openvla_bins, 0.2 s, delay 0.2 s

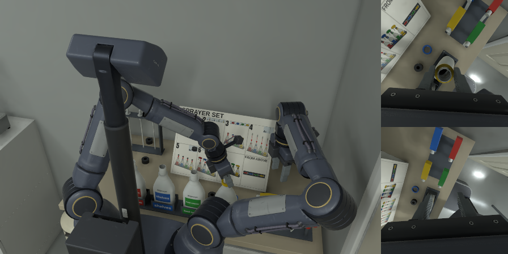R 288 145 1111, 0 82 57, 23 55 -80, 52. L 132 186 1218, 33 72 61, 28 55 -79, 38. Base. Camera 1891, -1 -82 -57

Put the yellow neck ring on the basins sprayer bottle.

128 128 128 128 128 128 121 128 128 128 128 128 128 129 128 128 128
